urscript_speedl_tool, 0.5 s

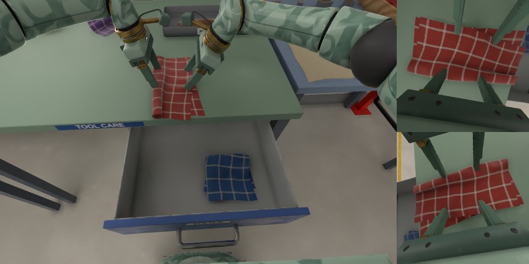R -30 376 454, -55 83 -1, -3 -1 100, 72. L -130 373 461, 24 97 0, 2 0 -100, 72. Base. Head -3 56. Camera 1270, 0 83 56, 100 0 0

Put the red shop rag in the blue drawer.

speedl(in_tool([-0.019, 0.000, 0.028, 0.00, 0.00, 0.00]), a=5) # right
rq_move(88) # right
speedl(in_tool([-0.009, -0.001, 0.036, 0.00, 0.00, 0.00]), a=5) # left
rq_move(87) # left
set_base([0.000, 0.000, 0.000])
set_head([0.00, 0.00])
